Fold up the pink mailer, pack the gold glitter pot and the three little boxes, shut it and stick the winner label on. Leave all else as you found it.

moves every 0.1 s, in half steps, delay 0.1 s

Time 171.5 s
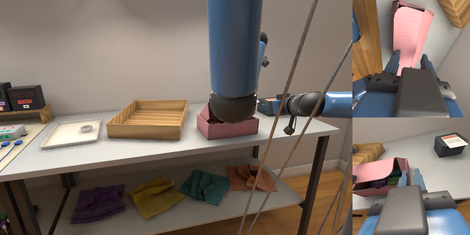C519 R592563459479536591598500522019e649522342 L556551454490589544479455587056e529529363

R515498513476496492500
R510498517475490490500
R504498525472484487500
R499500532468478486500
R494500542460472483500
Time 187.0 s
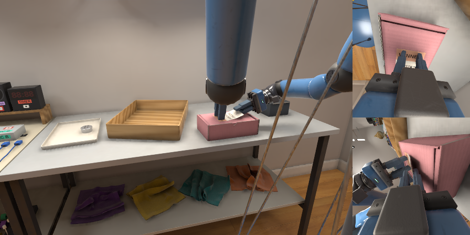C519 R563571469410537479536593509014e624524406 L544575465497599511478489597029e529524382

R525492506
R553484512500504500500
R579472513500524500500
R599460513500544500500 L498506499
R606452511500554500500 L501490498
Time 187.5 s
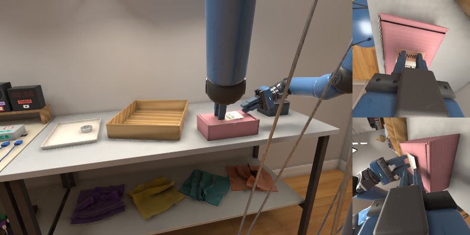C519 R574567472408538487537593506014e627526402 L544575465498599510478489597030e529524382

R602454510499554502500 L509476501
R562472506499534502500 L531476508
R519490501500512500540 L549490511
R499500502500502500540 L539510508
R499502502500500500540 L518522506
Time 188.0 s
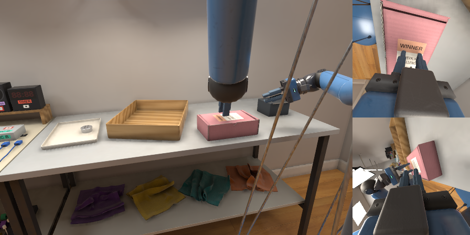C519 R594558474410538520537593492014e630529384 L552572467497599511478489597030e532522384

R500500500500500500540 L506522502
R500498500500500500540 L501516498
R498498499500500500535 L500510497
R500500500 L501506498
L503492500
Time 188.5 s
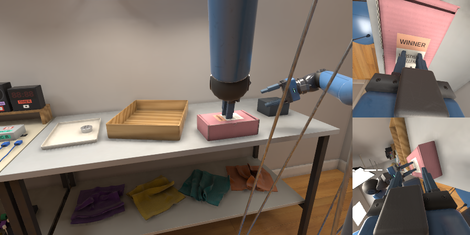C519 R594558474410538520537593492058e630529384 L553575467497599511478489597029e533522385

L512476501
L534476508
L550490509
L540506507
L519520504
